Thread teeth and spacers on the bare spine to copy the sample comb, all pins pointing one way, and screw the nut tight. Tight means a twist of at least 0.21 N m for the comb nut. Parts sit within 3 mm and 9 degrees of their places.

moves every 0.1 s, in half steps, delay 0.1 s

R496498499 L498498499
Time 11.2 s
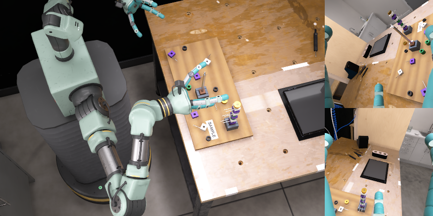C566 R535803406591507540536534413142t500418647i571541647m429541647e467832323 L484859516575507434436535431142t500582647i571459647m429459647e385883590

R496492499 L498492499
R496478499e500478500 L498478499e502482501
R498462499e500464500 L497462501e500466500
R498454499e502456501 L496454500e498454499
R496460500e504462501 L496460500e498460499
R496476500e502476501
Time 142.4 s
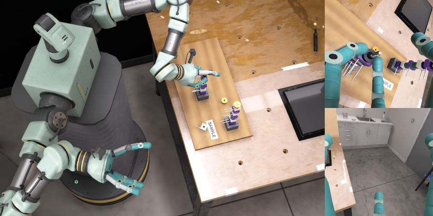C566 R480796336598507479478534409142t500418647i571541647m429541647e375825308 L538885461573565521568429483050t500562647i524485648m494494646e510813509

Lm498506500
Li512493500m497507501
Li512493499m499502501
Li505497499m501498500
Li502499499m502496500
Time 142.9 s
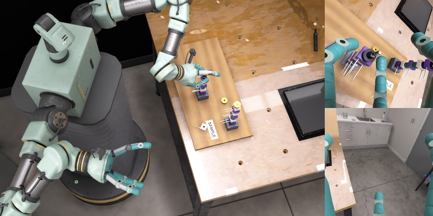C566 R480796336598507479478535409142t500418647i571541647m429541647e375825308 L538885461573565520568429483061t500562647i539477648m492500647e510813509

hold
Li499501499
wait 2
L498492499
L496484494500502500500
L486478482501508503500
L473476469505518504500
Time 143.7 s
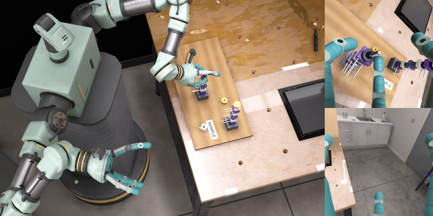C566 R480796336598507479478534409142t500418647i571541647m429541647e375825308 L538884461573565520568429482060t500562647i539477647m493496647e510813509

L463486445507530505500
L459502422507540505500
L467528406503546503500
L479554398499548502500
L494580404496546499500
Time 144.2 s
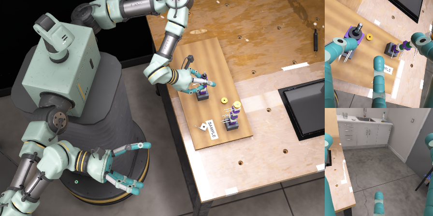C566 R479796336598507479478535409142t500418647i571541647m429541647e375825308 L532883449574567509565432467060t500562647i539477647m493496647e510813503

L503598412493546495500
L508612422492544493500
L511618431489542489500
L512620438490540488500
L512616447490538486500
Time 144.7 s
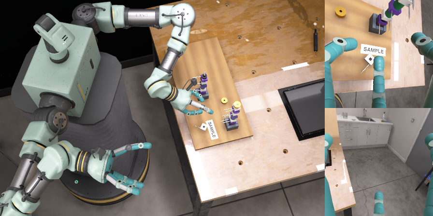C566 R480796336598507479478534409142t500418647i571541647m429541647e375824308 L533902430575565484551429452060t500562647i539477647m494496647e514836499

L510602457492532486500
L508582467494526487500
L505554481496518492500
hold
hold
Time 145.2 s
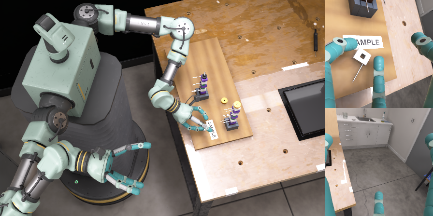C566 R480796336598507479478535409142t500418647i571541647m429541647e375824308 L535921421575558467535423446060t500562647i539477647m494496647e513853499

hold
hold
hold
L499508504
L499518504
L499524504
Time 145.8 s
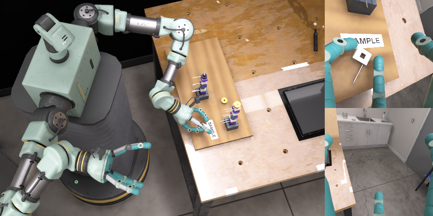C566 R480796336598507479478535409142t500418647i571541647m429541647e375824308 L535922420574557465533423446060t500562647i539477647m494496647e512854499

L497524501498500499500
L497518501
L497512501
hold
L499502504
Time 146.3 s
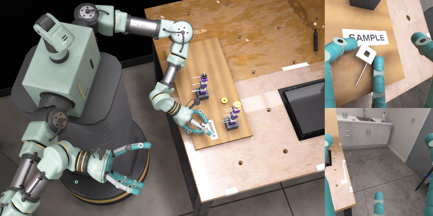C566 R480796336598507479478535409142t500418647i571541647m429541647e375824308 L535927420574557465533423446060t500562647i539477647m494496647e512858499

L499500504
hold
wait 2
Li490506500
hold
hold
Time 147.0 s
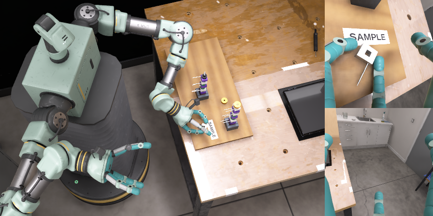C566 R480796336598507479478534409142t500418647i571541647m429541647e375824308 L535927421574557464533423446060t500562647i538478647m494496647e512858499

Li495503500
Li494503499m500499499
Li492504498m501499498
Li491504498m502498498
Lm504498498
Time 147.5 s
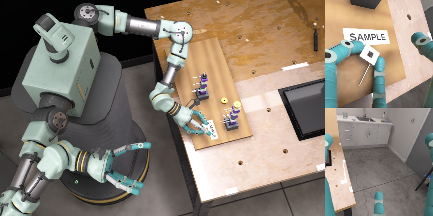C566 R480796336598507479478535409142t500418647i571541647m429541647e375824308 L535927421574557464533423446054t500562647i530483647m491497647e512858499

Li492503498m506497498
Li493503498m509497498
hold
hold
L499492502
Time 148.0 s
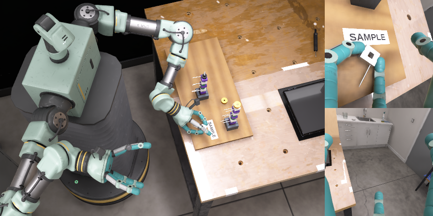C566 R480796336598507479478535409142t500418647i571541647m429541647e375824308 L535927421574557464533423446054t500562647i529483647m491496647e512858499

L499482504500498500500
L496466509499494502500
L495448519500488504500
L493426529500480506500
L493406540501472509500
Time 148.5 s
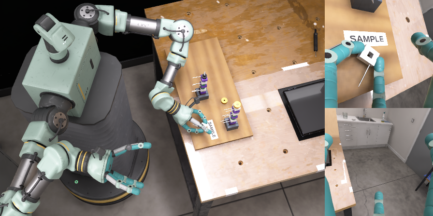C566 R480796336598507479478534409142t500418647i571541647m429541647e375824308 L535924422574558466536423447054t500562647i529483647m492496647e512856500

L492390548501466509500
L492382555501462509500e509418505
L493378559502460507500e508404501
L494378562502460505500
L497378565501458503500
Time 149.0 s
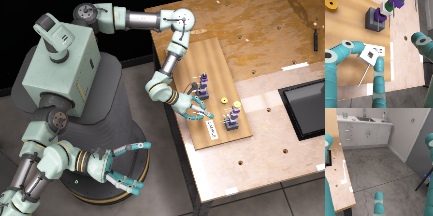C566 R480796336598507479478534409142t500418647i571541647m429541647e375824308 L534904431576562483550426456054t500562647i529483647m492495647e514843502

L497380570502458501500
L500382575500456500500
L502390580501456498500
L510406587500456496500
L517428592500458494500
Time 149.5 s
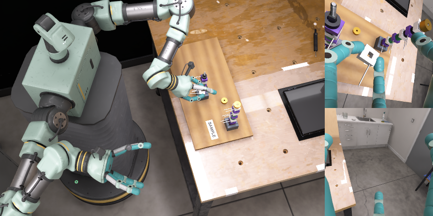C566 R480796336598507479478535409142t500418647i571541647m429541647e375825308 L534882444578563504561426471054t500562647i529483647m492495647e512820503

L521454587498462493500
L519476574498470493500
L513488550498480495500
L507494528
hold
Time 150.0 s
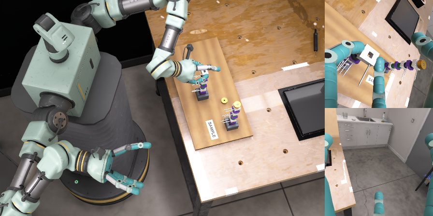C566 R480796336598507479478534409142t500418647i571541647m429541647e375824308 L538873460577560521563424487054t500562647i529483647m492495647e509808509

hold
hold
hold
L499502502499500497500
L500506500497500497500
L498514499
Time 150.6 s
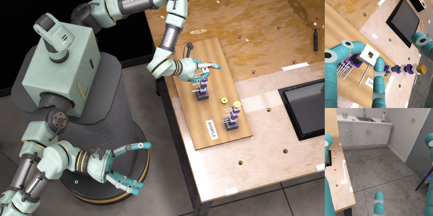C566 R480796336598507479478535409142t500418647i571541647m429541647e375825308 L538873461577559523563423488054t500562647i529483647m492495647e508807509

L497520501
L497524503498500499500
L497526503
L499526504
L497526503e510532497
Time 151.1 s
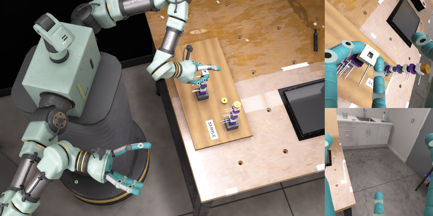C566 R480796336598507479478535409142t500418647i571541647m429541647e375825308 L538877461578559522562422489054t500562647i529483647m492495647e509810508

L499524502
L499520502
L499514502
hold
hold
